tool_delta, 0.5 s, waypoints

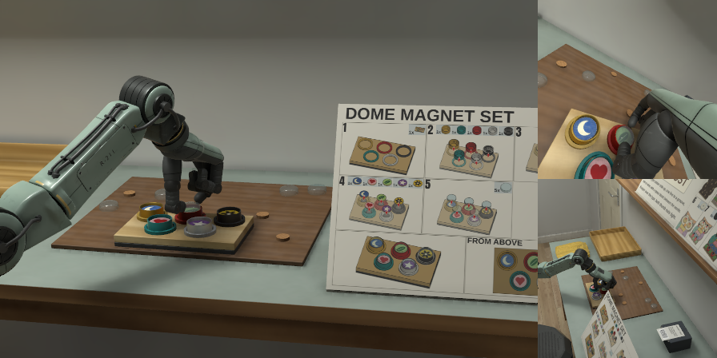R -158 570 1520, 0 100 0, 55 1 84, 20, tips 23 28 129, 23 82 131, 8 54 76, -13 52 67. Base. Camera 622, -1 32 95, 100 3 0

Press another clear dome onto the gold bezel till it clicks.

R506504492500500499506t500496499i499506499m500499513r500497511
